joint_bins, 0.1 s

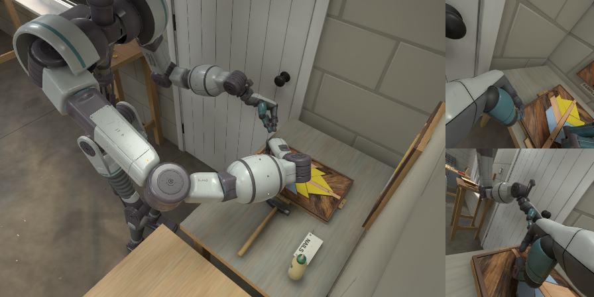R joints 72 16 -81 67 125 -73 -82, 604 136 913, -28 25 -93, -45 82 35, 4, tips 24 40 133, 27 76 135, 9 54 93. L joints -5 25 4 127 16 -59 91, 561 293 932, 55 -60 -58, -59 -77 23, 0, tips 20 -47 152, 27 -63 155, 9 -54 88. Torso joints 558. Base. Camera 787 -750 1897, -27 63 -73, 90 43 3

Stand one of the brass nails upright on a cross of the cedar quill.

129 127 127 129 123 125 119 9 128 128 128 128 128 128 128 128 128 128 128 128 128 128 128 128 0 128 128 128 128 128 128 128 128 128 128 128 128 128
